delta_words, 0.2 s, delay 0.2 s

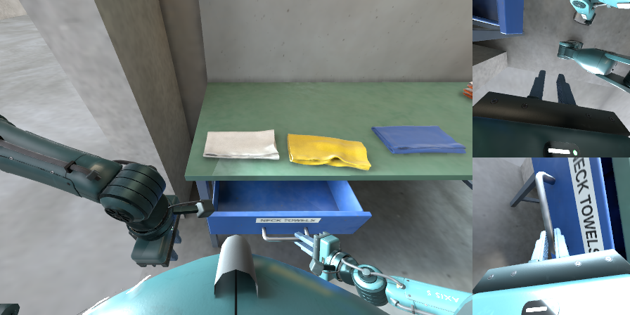R 203 605 233, -45 56 69, -1 -78 63, 14. L -134 416 142, 1 100 0, 0 0 -100, 24. Base. Head 0 45. Camera 1290, 0 71 71, 100 0 0

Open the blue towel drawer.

R left 1 down 1 near 52 tipnear 1 close 14 L right 0 B500500500 E500500
